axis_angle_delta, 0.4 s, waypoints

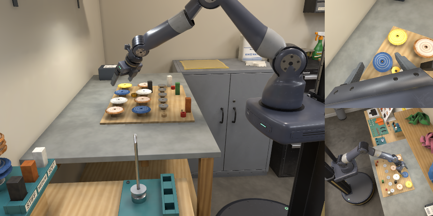R 668 -337 994, 39 -51 -76, -79 -61 0, 92. Base. Camera 653 862 1302, -14 -92 -36, -99 15 -2

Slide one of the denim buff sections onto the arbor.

position: 0.2 -1.3 -1.3; rotation: -0.41 -0.17 -0.89 0.2
base: 0.0 0.0 0.0
